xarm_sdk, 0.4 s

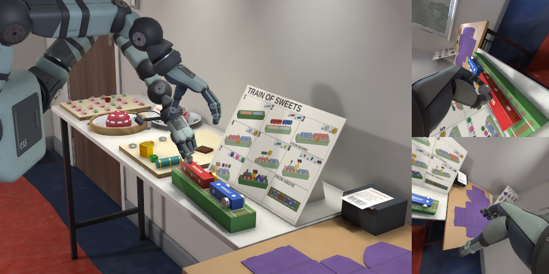R 550 -88 328, 0 0 -100, 100 0 0, 81, tips 13 -10 103, 18 89 104, 3 90 105, -11 90 102. L 483 221 111, 23 17 -96, -57 82 1, 13, tips 13 -22 104, 13 -58 105, 6 -37 56, -8 -35 50. Base. Camera 729 -1238 685, -12 94 -33, 99 13 1
right.set_servo_cartesian([550.0, -87.9, 328.3, -179.9, 0.2, 90.0])
right.set_gripper_position(850)
right.move_thumb(12.5, -10.3, 103.3)
right.move_index(17.8, 89.0, 104.3)
right.move_middle(3.3, 89.6, 105.3)
right.move_ring(-10.5, 89.9, 102.2)
left.set_servo_cartesian([483.4, 220.9, 110.7, 179.4, 16.7, -145.2])
left.set_gripper_position(137)
left.move_thumb(13.4, -21.7, 104.4)
left.move_index(13.1, -57.8, 104.9)
left.move_middle(5.7, -36.8, 56.2)
left.move_ring(-8.1, -35.0, 49.9)
base.move(0.0, 0.0, 0.0)

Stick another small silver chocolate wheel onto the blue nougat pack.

right.set_servo_cartesian([550.4, -89.2, 328.1, -179.9, 0.1, 90.0])
left.set_servo_cartesian([530.6, 135.0, 94.8, 179.6, 33.2, -145.0])
left.set_gripper_position(0)
left.move_thumb(14.1, -27.6, 103.3)
left.move_index(13.7, -52.2, 103.8)
left.move_middle(5.7, -36.8, 54.5)
left.move_ring(-8.1, -35.0, 48.2)
base.move(-0.1, 0.0, 0.0)
